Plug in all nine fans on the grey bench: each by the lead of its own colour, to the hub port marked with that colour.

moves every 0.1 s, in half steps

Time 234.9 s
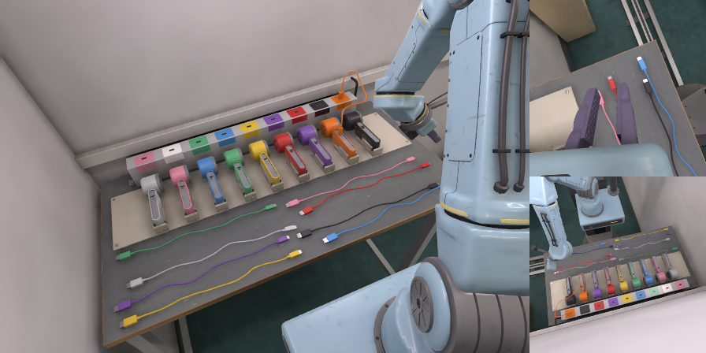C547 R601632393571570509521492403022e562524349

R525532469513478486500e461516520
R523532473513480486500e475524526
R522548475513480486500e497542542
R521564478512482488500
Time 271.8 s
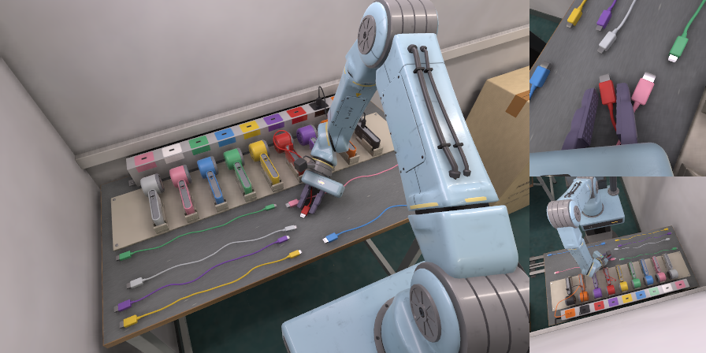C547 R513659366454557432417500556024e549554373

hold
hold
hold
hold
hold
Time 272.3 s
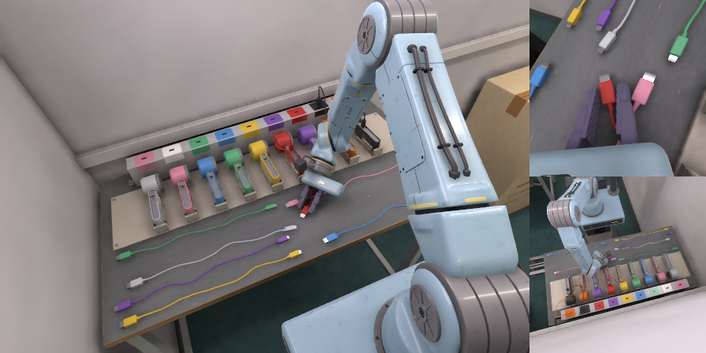C547 R513659366454557432417501556016e549554373

hold
hold
hold
hold
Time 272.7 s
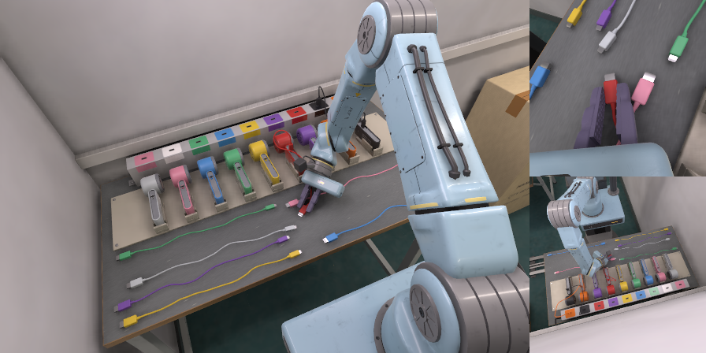C547 R513659366454557432417501556015e549554373

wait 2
R500492500
R499478502
R498454510505496498500
R499436522511492494500
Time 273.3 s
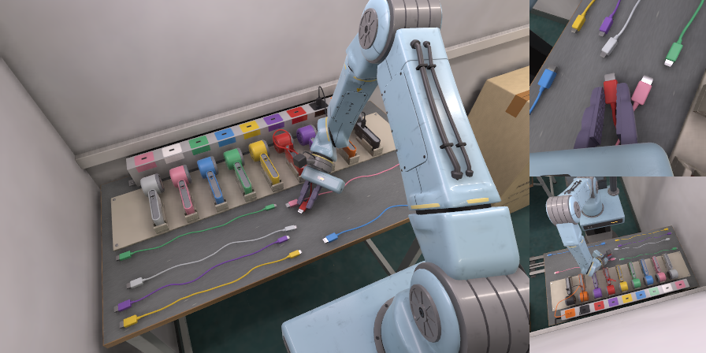C547 R513656366455558432417501556015e548550370

R499432541518486488500
R501436557527480484500
R499444567534476482500
R499448572536474483500
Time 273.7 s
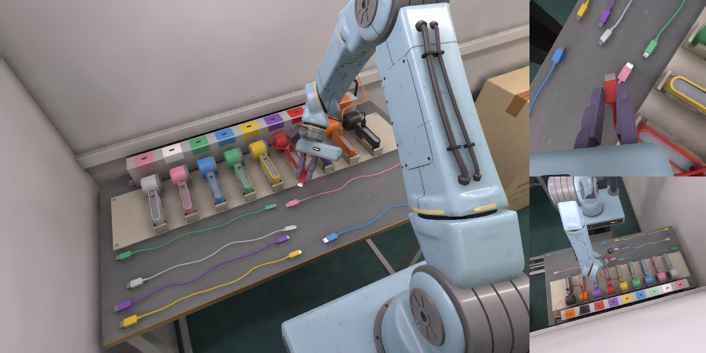C547 R513640378472576441410500543015e542537360

R500452574538474484500
R499454576541474487500
R500458574542474490500
R501464577542474490500
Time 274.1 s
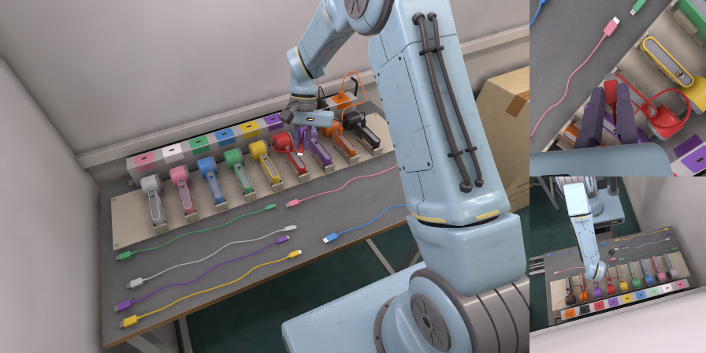C547 R513631393489591459404500526015e537531354

R501470577543474491500
R500476579544472494500
R500482579545472496500
R500488579546472501500
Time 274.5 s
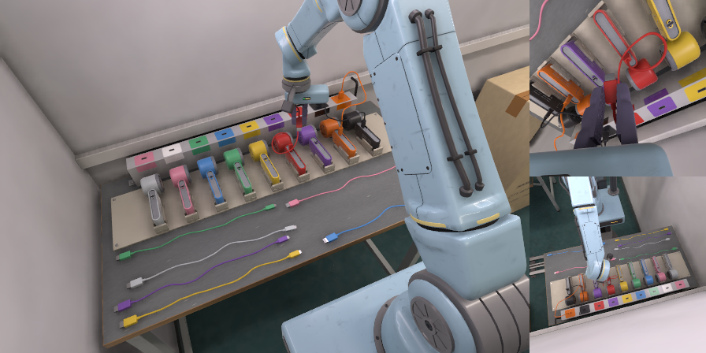C547 R513624412501600494400501503015e534529350

R501494577545474502500
R503500578544474504500
R503506576543474506500
R503510576542474508500
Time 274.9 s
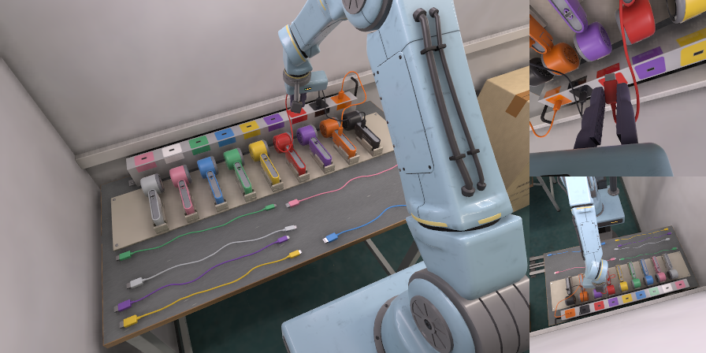C547 R513623429496596526402500482015e536529351

R502516575542474510500
R501522571538476513500
R502536554530482511500
R503548537523488508500
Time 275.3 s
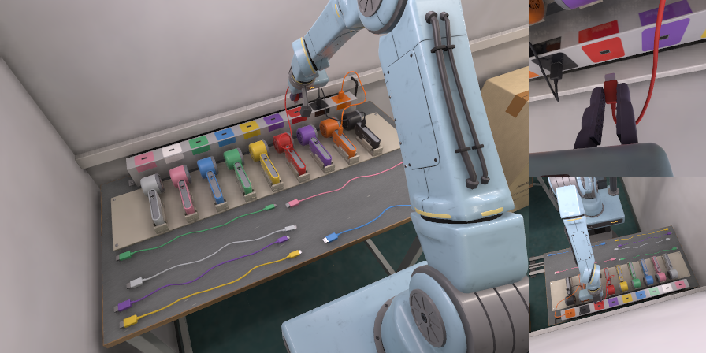C547 R514627444482585549406501465015e543534358

R502542516511494505500
R503530503
hold
R500506500500500500500
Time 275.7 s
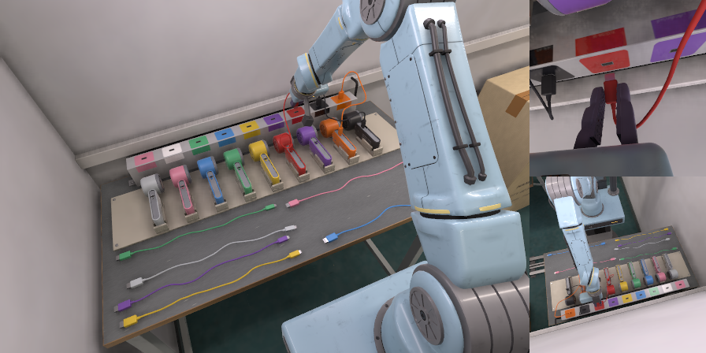C547 R514634446479582553407501463015e545538362

hold
hold
R502508501
R504516502500502500500
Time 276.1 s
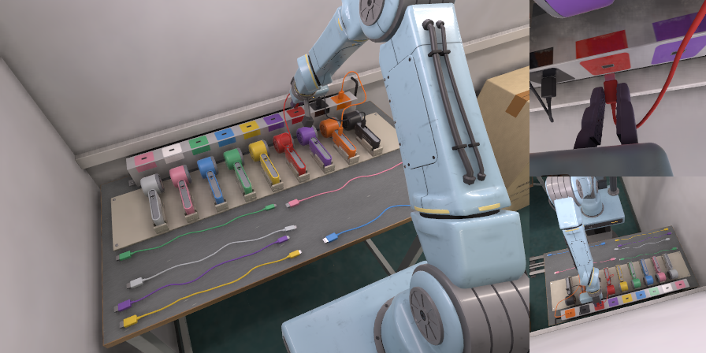C547 R514635447479582553407501463015e545538362

R503516503
R500510500
R500508500
R500512500
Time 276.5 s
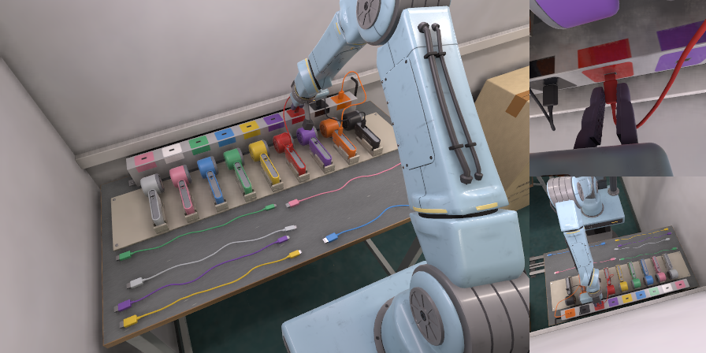C547 R514637447480582553407501463015e544540363

R499518502
R499528502
R499532502496500498500
R499536502
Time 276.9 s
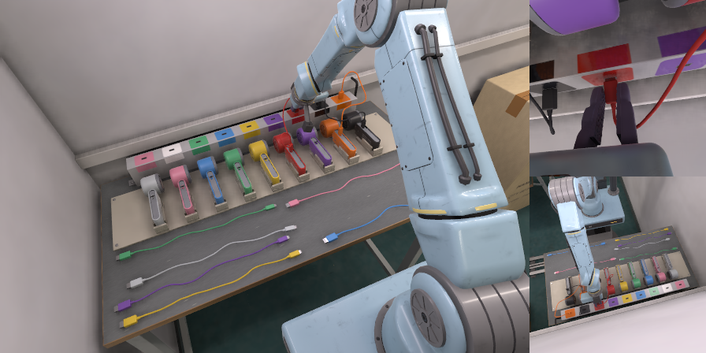C547 R514638447480582554407501463015e543541364

R501536503497500501500
R502526501499500502500
R501514503
R499500502494500499500
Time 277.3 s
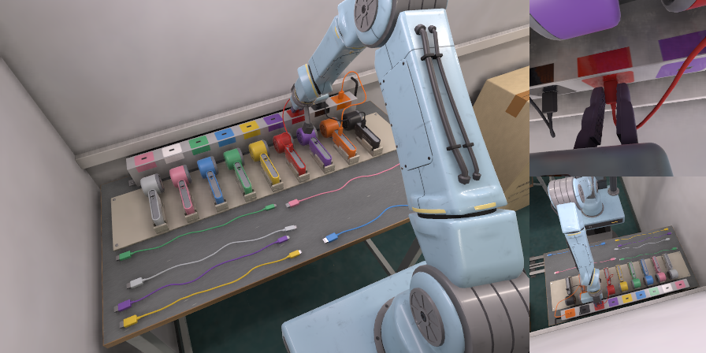C547 R514639447479581555407501463015e544541364

R499498502
hold
hold
R499498502500500500510
